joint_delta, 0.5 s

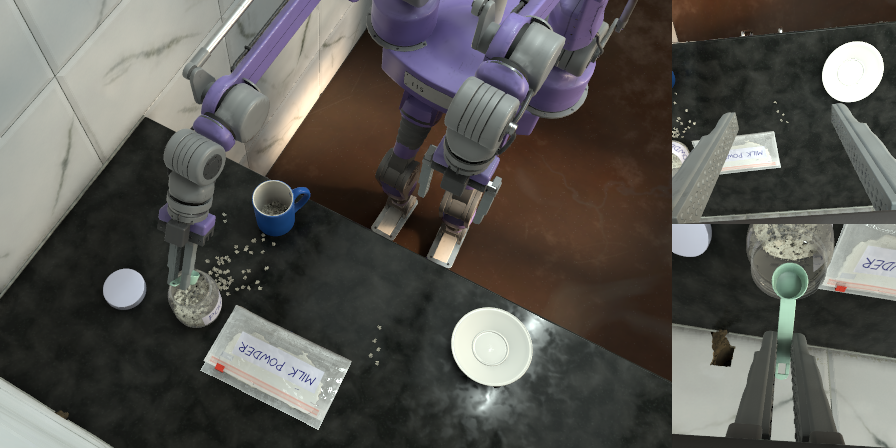R joints 4 43 92 8 53 -14, 773 -208 178, 54 7 -84, -13 99 0, 11. L joints -4 19 67 0 86 4, 511 143 356, 0 0 -100, 0 100 0, 80. Torso joints 329. Camera 1043 224 1346, -38 -20 -90, -49 87 1

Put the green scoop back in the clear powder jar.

R501514544501507499489 L500501500500500500500
